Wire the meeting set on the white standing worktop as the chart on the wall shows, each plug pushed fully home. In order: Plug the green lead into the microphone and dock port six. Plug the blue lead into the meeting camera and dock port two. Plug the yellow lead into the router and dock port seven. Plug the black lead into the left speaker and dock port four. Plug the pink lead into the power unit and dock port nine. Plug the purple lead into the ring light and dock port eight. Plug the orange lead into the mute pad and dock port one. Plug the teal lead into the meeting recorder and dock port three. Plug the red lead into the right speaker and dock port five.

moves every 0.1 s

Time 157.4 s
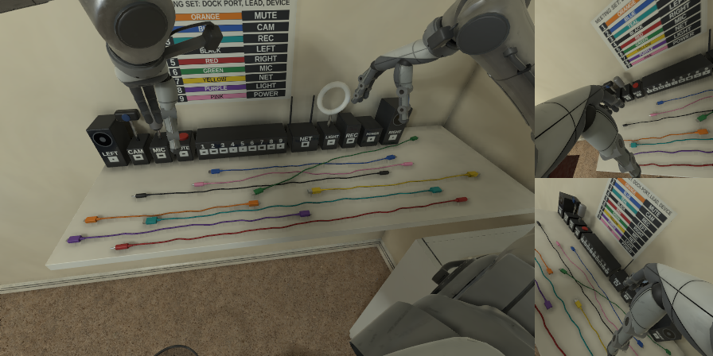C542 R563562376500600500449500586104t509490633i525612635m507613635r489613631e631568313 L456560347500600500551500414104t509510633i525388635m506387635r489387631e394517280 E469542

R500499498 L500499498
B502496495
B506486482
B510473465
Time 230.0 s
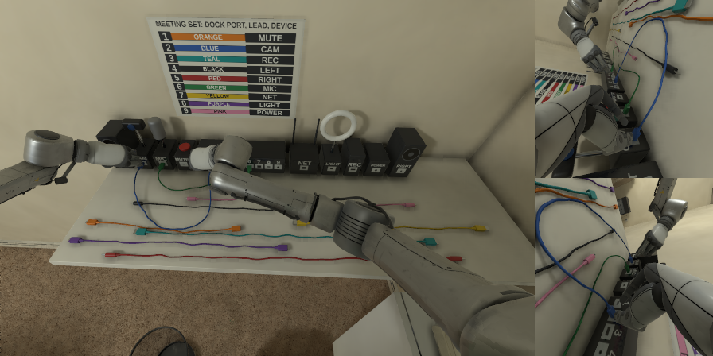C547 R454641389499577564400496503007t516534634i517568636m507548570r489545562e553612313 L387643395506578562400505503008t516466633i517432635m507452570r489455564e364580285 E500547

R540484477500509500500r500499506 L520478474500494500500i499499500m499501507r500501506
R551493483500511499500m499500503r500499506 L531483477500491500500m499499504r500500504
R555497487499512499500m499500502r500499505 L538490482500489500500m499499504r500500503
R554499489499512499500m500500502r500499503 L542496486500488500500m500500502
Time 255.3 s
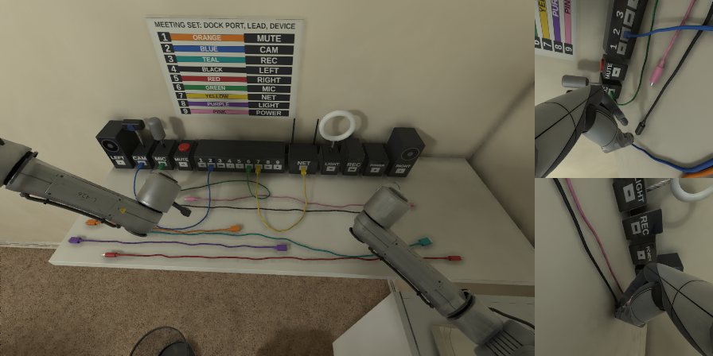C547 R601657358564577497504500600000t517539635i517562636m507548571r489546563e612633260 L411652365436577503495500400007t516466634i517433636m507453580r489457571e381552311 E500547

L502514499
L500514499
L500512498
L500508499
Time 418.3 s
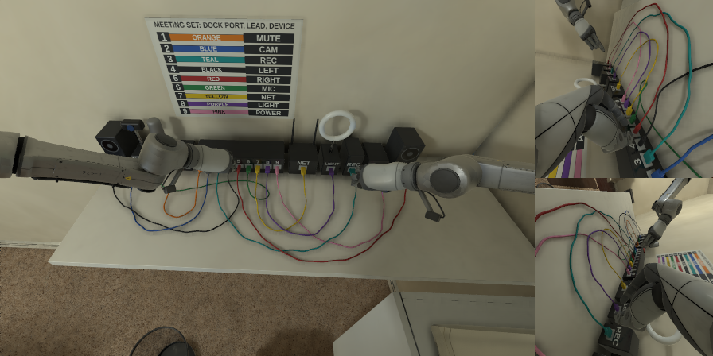C547 R572632363508577564401499512008t516533634i517568635m507547580r489543571e648554276 L464635381501576565400500501005t516465634i517434635m507453576r489455568e376554307 E500547

R533491484500502499500 L449489478499497500500m500500502r500501504
R534492483500502499500 L449491478500497500500m500500502
R534491484501503500500 L450491478500497500500m500500502r500500501
R535492483501503500500 L449491478499496500500m500500502
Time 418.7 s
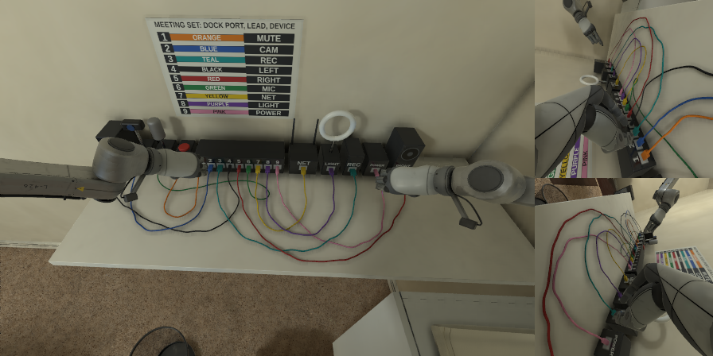C547 R587628357510577563401500516008t516533634i517568635m507547580r489543571e654553261 L444631372498576564400500497005t516465634i517434635m507453579r489456571e363550291 E500547

R535492483 L449490479500496500500
R534492484500502500500 L449490478500496500500
R532492485500503500500 L450490478500497500500
R527493487 L451491479500497500500
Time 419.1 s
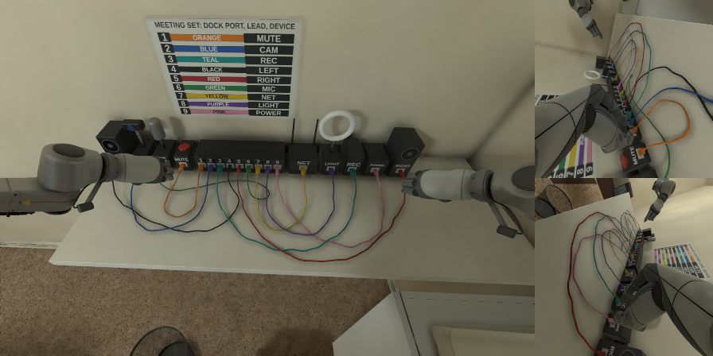C547 R600625351512577563402500519008t516533634i517568635m507547580r489543571e656551247 L423626364495577564400500492005t516465634i517434635m507453580r489456571e353546272 E500547

R522495489501502500500 L453492481500497500500
R517496491 L460493483500497500500
R514497493 L469494487500497500500
R511497495500501499500 L479496491
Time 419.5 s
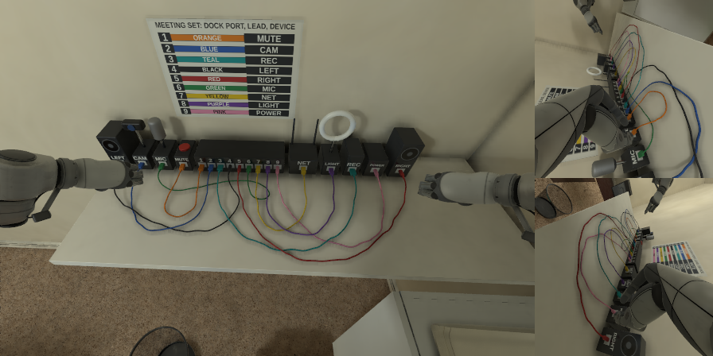C547 R608623348512577563402499520008t516533634i517568635m507547580r489543571e657550241 L407623357492577564401500488005t516465634i517434635m507453580r489456571e349543257 E500547

R508498496 L485497493
R506498497 L489497495
R505498496 L493498495
L496499497500499500500
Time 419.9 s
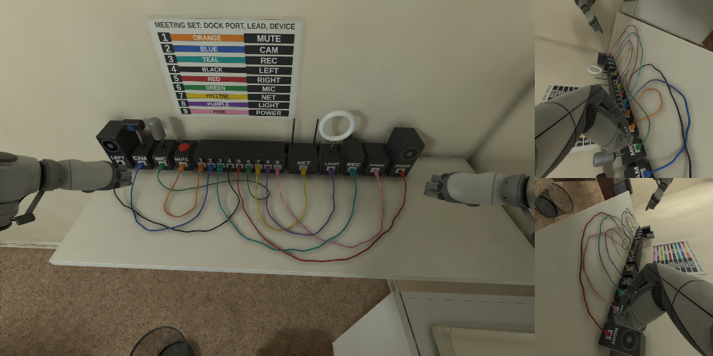C547 R611623347513577563402500521008t516533634i517568635m507547580r489543571e657549238 L402622355492577564401500487005t516465634i517434635m507453580r489456571e348542253 E500547

hold
hold
hold
hold
hold
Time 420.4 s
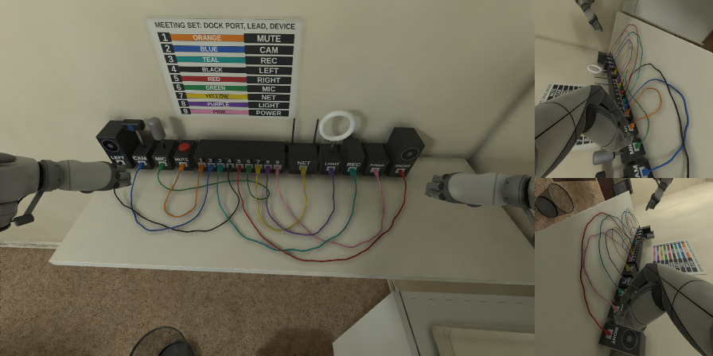C547 R611623347514577563402500521008t516533634i517568635m507547580r489543571e657548238 L402623355491577564401500486005t516465634i517434635m507453580r489456571e348542253 E500547

R501499498
hold
hold
R490501502 L505500502500501500500t500501500i499499500
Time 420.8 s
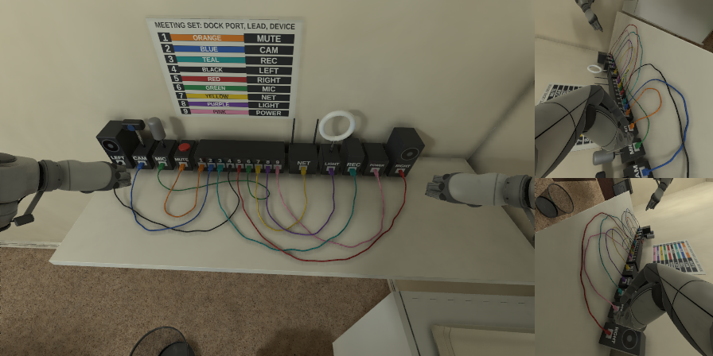C547 R611623347514577563402500521008t516533634i517568635m507547580r489543571e657548238 L402623355491577564401500486005t516465634i517434635m507453580r489456571e348542253 E500547

R478503506 L510502506t499500500
R465504511500499500500 L514504510500502500500t500495499i500504499m500500499r500500499
R457506514500498500500 L517505512500502500500t500500501i500500501m500500501r500501500
R452506515500497500500e495510541 L521505514500503500500t500499500i500501500m500500501r500501500
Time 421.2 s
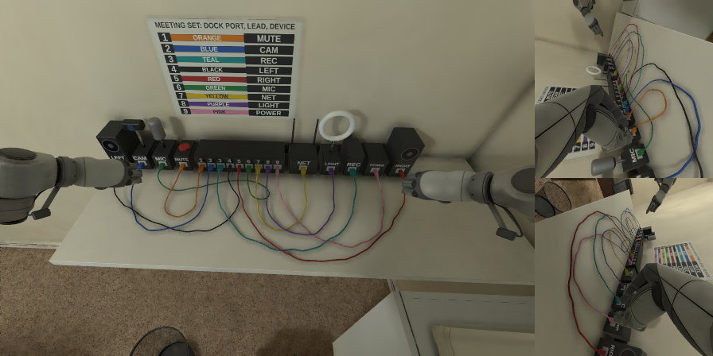C547 R596625352513576563402501520008t516533634i517568635m507547580r489543571e656549249 L408624360493577564401500489004t516463634i517434635m507453580r489457571e349544259 E500547

R450507515500497501500e492507546 L524506516500503500500t500491498i501508498m500500498r500500498
R449508515500497501500 L526506517500504500500t500501500i500501500m499500500r500499500
R448506515500497501500e483494557 L527506518500504500500i500498501
R447507514499497500500e482502553 L526508518500503500500m500500501r500500502
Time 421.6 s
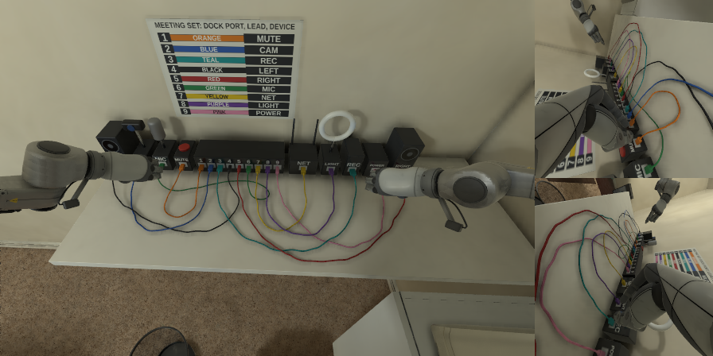C547 R575629358510576564401500515008t516533634i517568635m507547580r489543571e651549269 L419627368496577564400500494003t516463634i517436635m506453580r489456571e352547271 E500547

R448506515499497500500 L526506518500503500500
R448506515499498500500 L527505518500504500500
R449507514499498500500e477533540 L528506517500504500500
R449507514e475530539 L527507518501503500500
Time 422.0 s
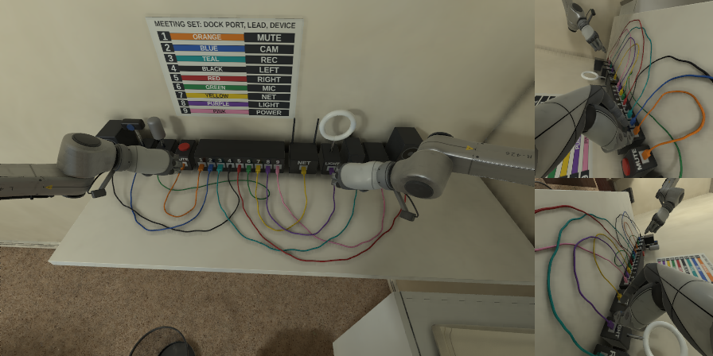C547 R554632365508577564401500512008t516533634i517568635m507547580r489543571e643559286 L430630375499577564400500499005t516465634i517435636m507453580r489457572e358550283 E500547

R449507514500498500500e471530538 L525508519501503500500
R449508514500498500500e468528537 L522511520500503500500
R449508515500497500500e467525535 L519513519500502500500
R449507515501497500500e464530531 L515514517500502500500
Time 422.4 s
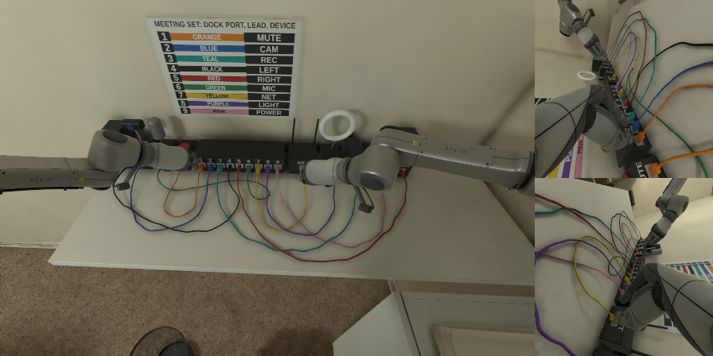C547 R536635371506577564400500509008t516533634i517568635m507547580r489543571e631570301 L438635383502577564400500503005t516465634i517435636m507453580r489457572e365555293 E500547

R449507514501497500500e462534527 L510514515
R450507513e460529526 L506513512
R452507513500498500500e459520526 L503511509
R459505512501498500500e463513522 L501508506
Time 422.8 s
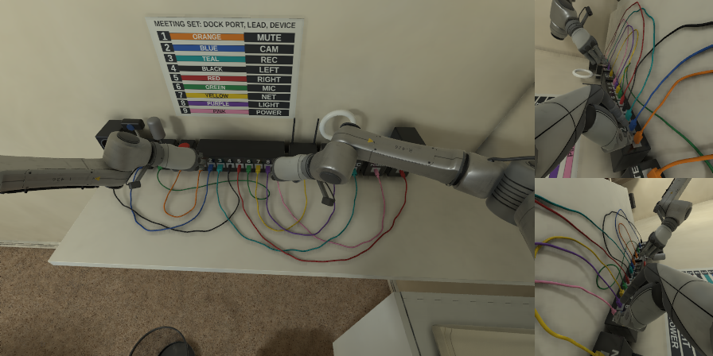C547 R512639378504577564400501506008t516533634i517568635m507547580r489543571e615581312 L441641389502577564400500504005t516465634i517435636m507453580r489457572e369561298 E500547

R468505509501498500500e470509516 L501507504
R477504506e478506511 L501506503
R484502503500499501500 L501504503
R489501502500499501500 L501502502
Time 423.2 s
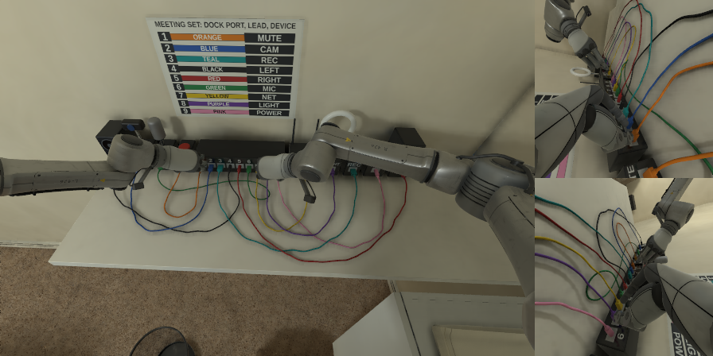C547 R503641381503577564400500505008t516533634i517568635m507547580r489543571e605585317 L441644391502577564400500504005t516465634i517435636m507453580r489457572e371564299 E500547

R493500501 L501502501
R496500500 L502501500
R499499499
hold
hold
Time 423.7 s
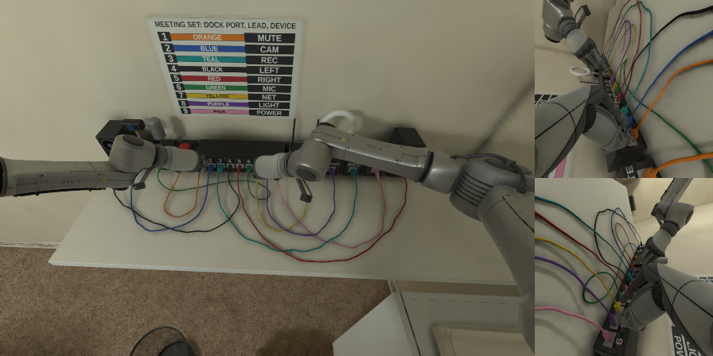C547 R501641381503577564400500504008t516533634i517568635m507547580r489543571e603585317 L442645392502577564400500504005t516465634i517435636m507453580r489457572e371565300 E500547

hold
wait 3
R502499499
hold
L502498499
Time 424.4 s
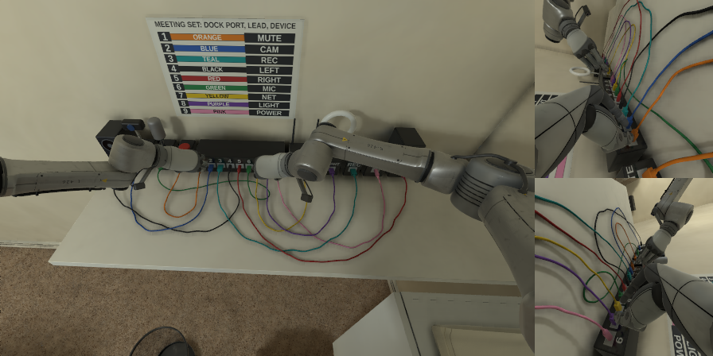C547 R502641381503577564400500504008t516533634i517568635m507547580r489543571e603585317 L442645392502577564400500504005t516465634i517435636m507453580r489457572e371565300 E500547

hold
hold
L501505501
L501511503
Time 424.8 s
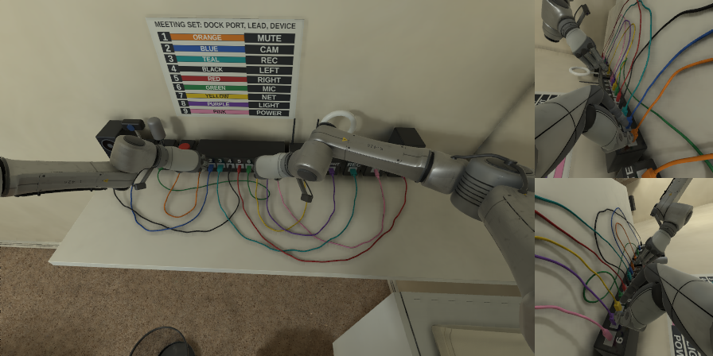C547 R502641382503577564400500504008t516533634i517568635m507547580r489543571e603585317 L442646392502577564400500504005t516465634i517435636m507453580r489457572e371565300 E500547

L501514503
L501511501
L501508500501500500500
L501504500
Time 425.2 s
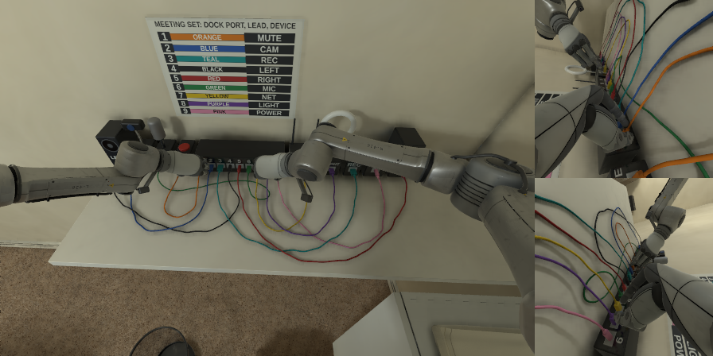C547 R502641381503577564400500504008t516533634i517568635m507547580r489543571e603585317 L442651393503577564400500504005t516465634i517435636m507453580r489457572e373570300 E500547

L501502500
hold
L501499499
hold
Lt500498500i500502500
Lt501495500i500505500
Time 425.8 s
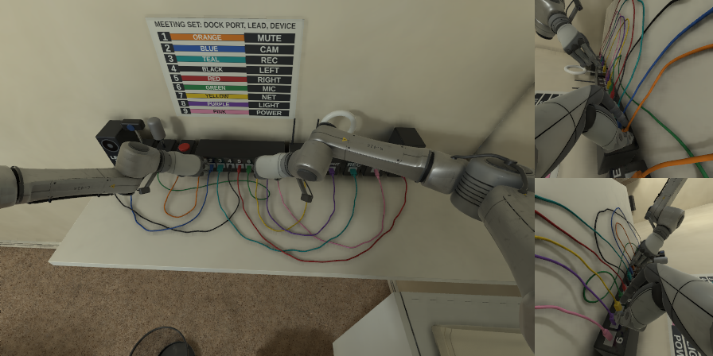C547 R502641381503577564400500504008t516533634i517568635m507547580r489543571e603585317 L442651394503577564400500504005t516465634i517435636m507453580r489457572e373571300 E500547

Li500505500
Lt501496500i501506500
Lt501496500i501506500
Lt501496500i500502500
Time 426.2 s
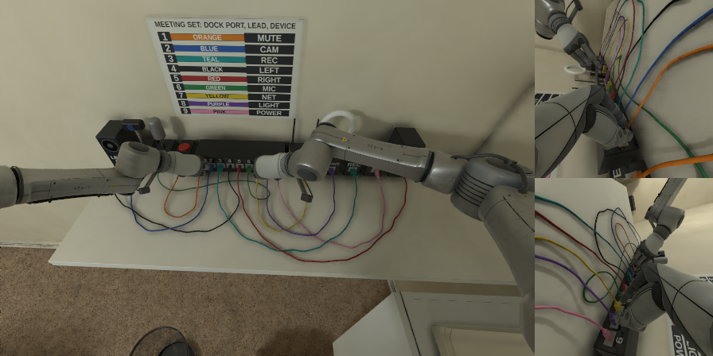C547 R502641381503577564400500504008t516533634i517568635m507547580r489543571e603585317 L442651394503577564400500504000t517460634i518440636m507453580r489457572e373571300 E500547

Lt501494498i501508497r500500499
Lt502478492i504525490m500500497r500500497
Lt504465484i507535482
Lt503472489i505527488m500500496r500500497
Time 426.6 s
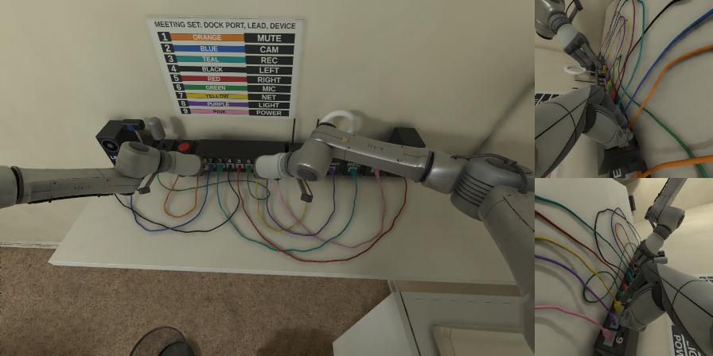C547 R502641382503577564400500504008t516533634i517568635m507547580r489543571e603585317 L442651394503577564400500504000t517460635i518444636m507453577r489457569e373571300 E500547

Lt502480493i503519492m500500497r500500497
Lt503476491i504523490m500500497r500500497
Lt503472488i505527487m500500497r500500497
L501499501t503476491i505523490m500500497r500499497
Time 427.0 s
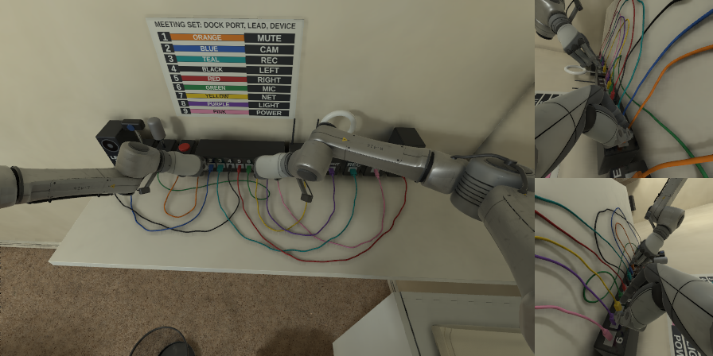C547 R502641382503577564400500504008t516533634i517568635m507547580r489543571e603585317 L442651394503577564400500504000t517460635i518444636m507453574r489456566e373571300 E500547

L501498503t503472488i505527487m500500497r500499497
L500498504t503476491i505523490m500500497r500499497
L500498505t503472489i505527488m500500497r500499497
L500499507t504469487i506531485m500499497
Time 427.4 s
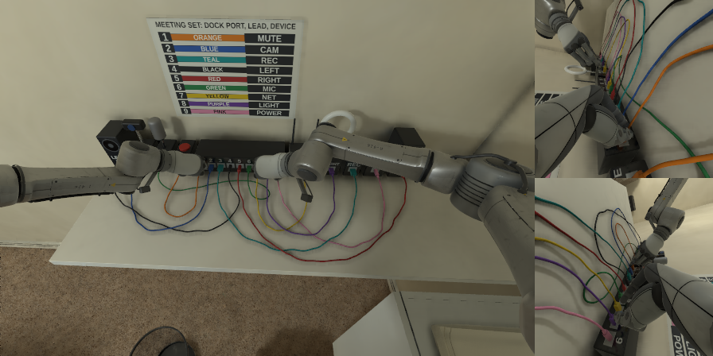C547 R502641382503577564400500504008t516533634i517568635m507547580r489543571e603585318 L442651395503577564400500504000t517460635i518444636m507453570r489455561e373571302 E500547

L499499508t504466484i507534482r500499499
L499499509t505462481i508537479r500499499
L499499510t505460480i508538478m500499499
L499499509t505460480
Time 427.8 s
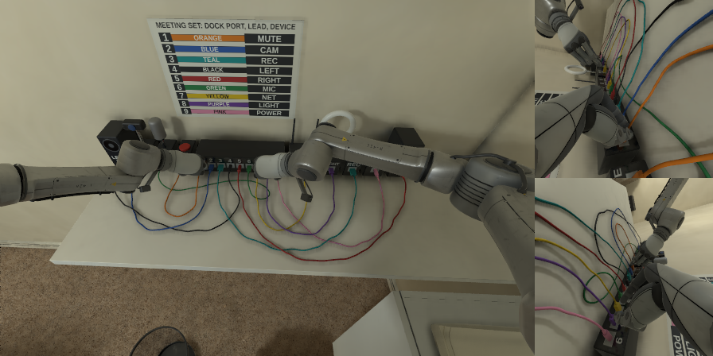C547 R502641382503577564400500504008t516533634i517568635m507547580r489543571e603585319 L442651395503577564400500504000t517459635i518444636m507452568r489454560e374571303 E500547

L499499508t505461480
Lt505461480
Lt505461480
Lt505461480i508539477
Lt505461480
R502500500 Lt505462481i508538478
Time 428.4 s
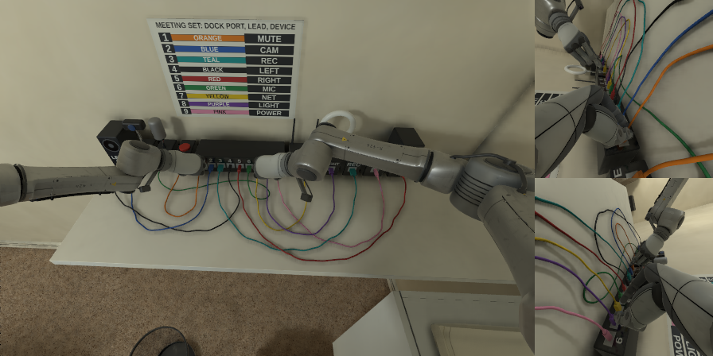C547 R502641382503577564400500504008t516533634i517568635m507547580r489543571e603585319 L442651395503577564400500504000t517459635i518443636m507451567r489454560e374571303 E500547

R511499497 L500499506t503471487i505528486m500501503r500501503
R522497494500501500500 L500499504t501491496i501506496m500502508r500503506
R535495490e529490486 L501499501t499506499i499491499m500501507r500501508
R543493487500502500500e536485482 L501498499t498509500i498490499m500501508r500500507
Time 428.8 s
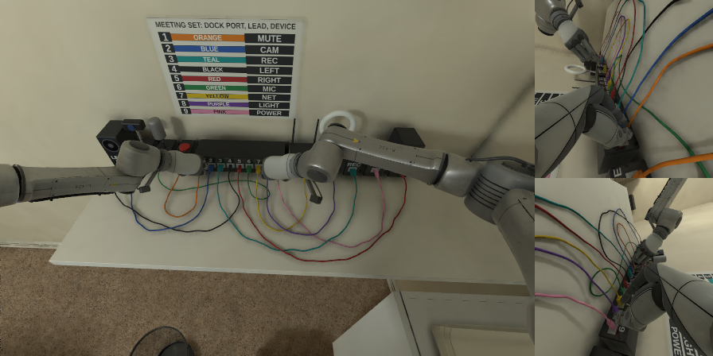C547 R510640380503576564400500505008t516533634i517568635m507547580r489543571e611584314 L442651395503577564400500504000t517459634i518440635m507453574r489456566e374571302 E500547

R549492484500502500500e539484477 L501495497t498510501i498490500m500500506r500500506
R551491483500502500500e539483474 L501491496t499508501m500501504
R552490482500502500500e538480472 L501486492t500502500i500499500m500500502
R551491482499502500500e535479471 L500482489t500499500i500501500
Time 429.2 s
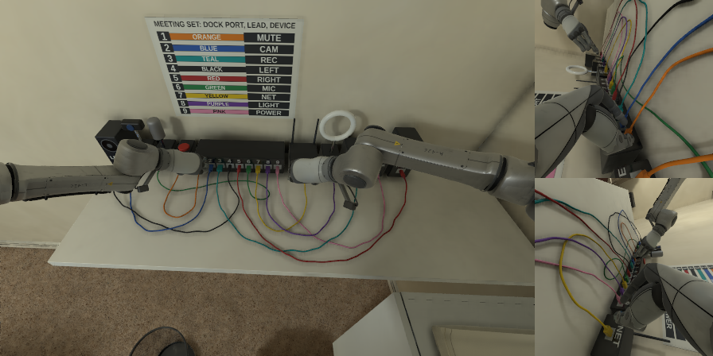C547 R530636373505576565400500508008t516533634i517568635m507547580r489543571e627576303 L442648393502576564400500504010t515468634i516431635m507453580r489456572e372568300 E500547

R551492483499502500500e533475470 L496476485t500498500
R551492484500502500500e530474469 L491472482
R551492484500503500500e528472468 L483472478500498500500
R550491483e524472468 L475476475499497500500
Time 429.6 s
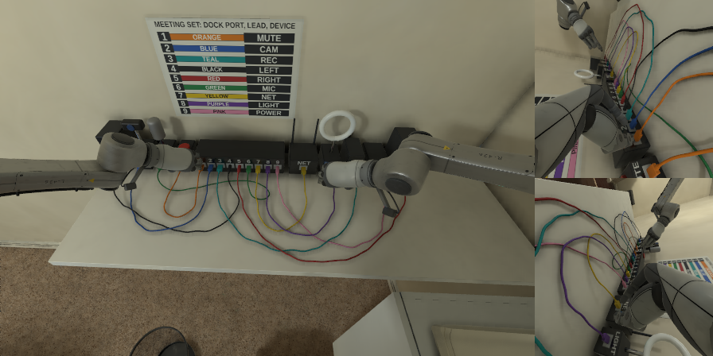C547 R548634368506576564401500510008t516533634i517568635m507547580r489543571e640566289 L439639387502576565400500503008t516467634i517432635m507453580r489456572e366559294 E500547

R551492483500502500500e522469467 L469481474500497500500
R550492483500502500500 L465487474500497500500
R550492484500503500500 L463490475500497500500
R551492485 L463489476499496500500
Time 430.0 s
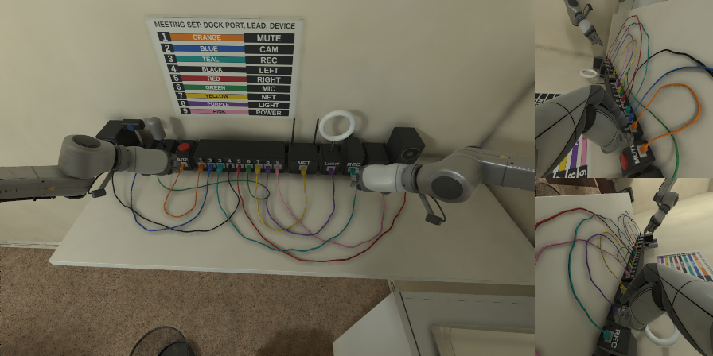C547 R572630360509576564401500514008t516533634i517568635m507547580r489543571e649554274 L424632376498576565400500498008t516466634i517432635m507453580r489456572e357552281 E500547

R551493485500502500500 L464489476500496500500
R552493484500503500500 L464489475500496500500
R552493484 L464489475500497500500
R551492484501502500500 L465489476500497500500
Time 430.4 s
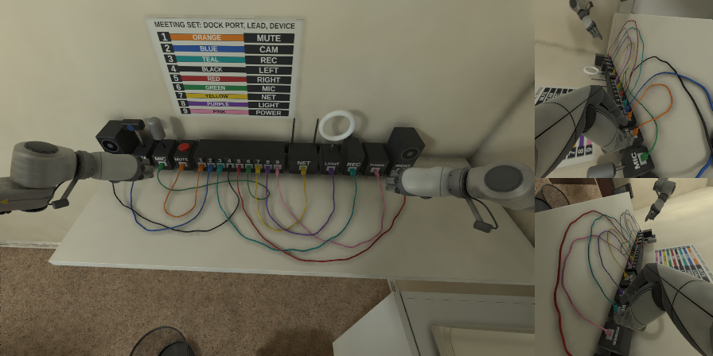C547 R593627355511577563401500517008t516533634i517568635m507547580r489543571e655553255 L409627366495576564400500493008t516466634i517432635m507453580r489456572e351548266 E500547

R550493484501502500500 L467491478500497500500
R548493485501503500500 L471492481500497500500
R542494487 L477493485500497500500
R534495490501502499500 L482495488
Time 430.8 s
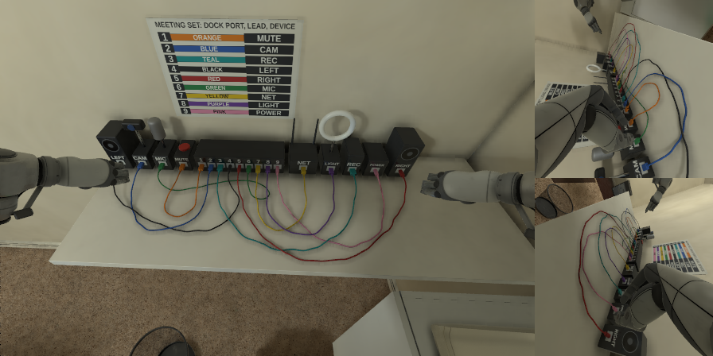C547 R612624349512577563402499520008t516533634i517568635m507547580r489543571e657552240 L397624359492576564401500488008t516466634i517432635m507453580r489456572e348543255 E500547

R524496492 L488496491500499500500
R518497494 L491497493500499500500
R513498495500501500500 L493498495
R509498496 L495498496500499500500
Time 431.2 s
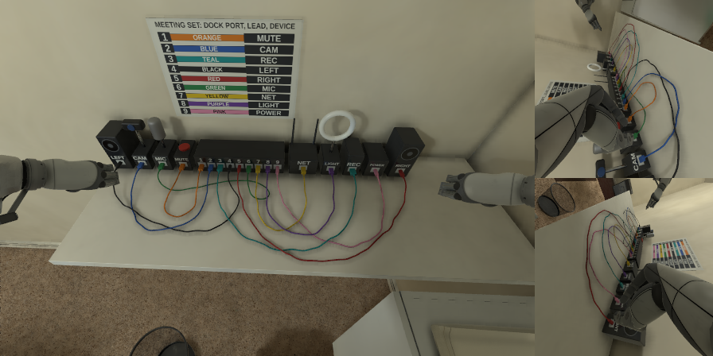C547 R620623347513577563402500521008t516533634i517568635m507547580r489543571e657551235 L393623356492576564401500487008t516466634i517432635m507453580r489456572e348541251 E500547

L497499497
R502499498
hold
hold
hold
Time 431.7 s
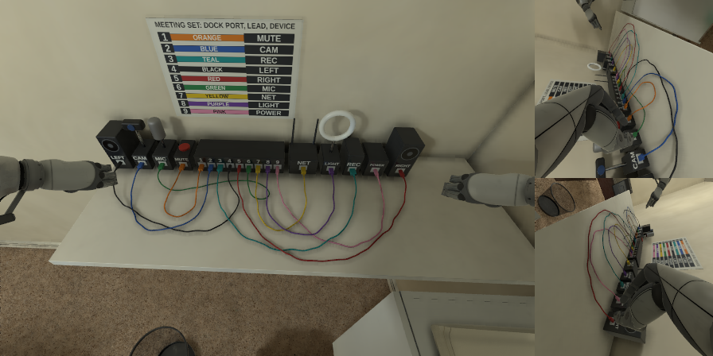C547 R622622347513577563402500521008t516533634i517568635m507547580r489543571e657550234 L392622355491577564401500486008t516466634i517432635m507453580r489456572e348541250 E500547

hold
hold
R499499498 L499499498
hold
R499499498
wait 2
Rt500498500i500502500 Lt500502500i500498500
Rt499495500i500505500 Lt499506500i500494500
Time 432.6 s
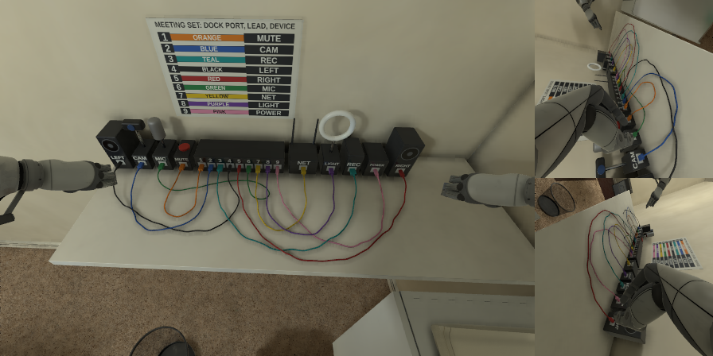C547 R621622346513577563402500521009t516533634i517568635m507547580r489543571e657550234 L392622355491577564401500486008t516467634i517432635m507453580r489456572e348540250 E500547

Rt499491500i500509500 Lt499509500i500491500
Rt498490499i499511500 Lt498510500i499489500
Rt498489499i499511500 Lt498511500i499489500
Rt498489500i500511500 Lt498511500i499489500
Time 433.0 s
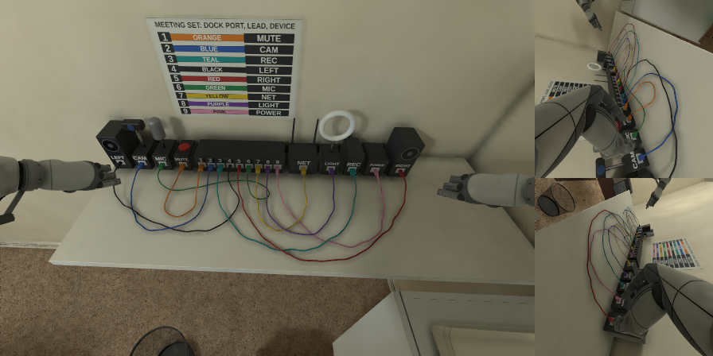C547 R621622346513577563402500521026t514522634i516580635m507547580r489543571e657550234 L392622355491577564401500486025t514478634i516420635m507453580r489456572e348540250 E500547

Rt498489500i500510500 Lt498511500i500490500
Rt499493500
hold
hold
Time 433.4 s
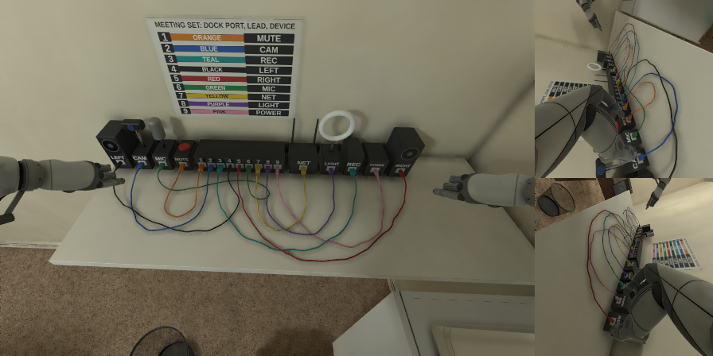C547 R621622346513577563402500521041t512512634i516590635m507547580r489543571e657550234 L392622355491577564401500486041t512489634i516410635m507453580r489456572e348540250 E500547

hold
hold
hold
hold
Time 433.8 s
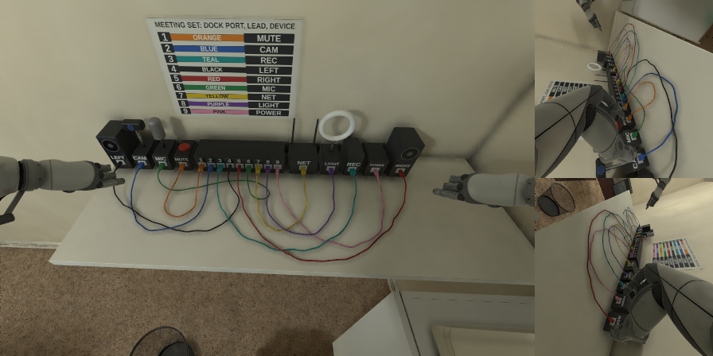C547 R621622346513577563402500521041t512511634i516590635m507547580r489543571e657550234 L392622355491577564401500486041t512489634i516410635m507453580r489456572e348540250 E500547

hold
hold
hold
hold
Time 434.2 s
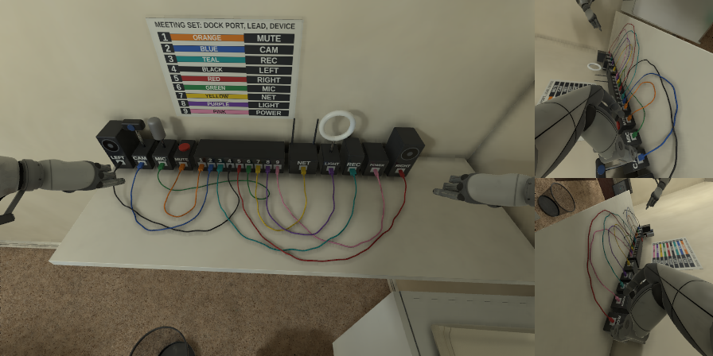C547 R621622346513577563402500521041t512511634i516590635m507547580r489543571e657550234 L392622355491577564401500486041t512489634i516410635m507453580r489456572e348540250 E500547

done
